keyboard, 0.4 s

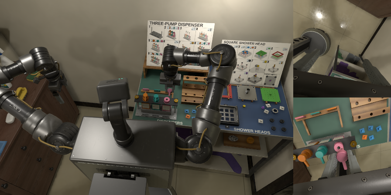R 80 977 759, 1 100 0, 99 -1 -16, 27. L -498 891 698, 0 100 0, -5 0 100, 110. Base. Camera 2057, -4 81 59, 100 6 0

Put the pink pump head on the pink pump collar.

R> a13 f20 s4 x6
